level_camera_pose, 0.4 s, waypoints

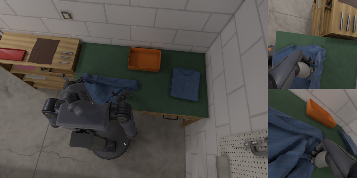R -74 1546 527, 0 100 0, 53 0 85, 0, tips 15 39 124, 21 49 125, 3 47 126, -12 47 122, -27 49 110. L -486 1399 643, 58 45 68, 55 -83 8, 0, tips 17 -46 122, 23 -56 127, 4 -46 125, -13 -47 121, -27 -49 110. Base. Camera 2361, 0 93 36, 100 0 0
R481886382500600500553500585000t500500500i500500500m500500500r500500500l500500500 L378850411558545568555417508000t500500500i500500500m500500500r500500500l500500500 B500500500

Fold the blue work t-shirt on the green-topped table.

R482884382t507544473i497474486m503487493l500501500 L379850411t505463475i495533484m502512493
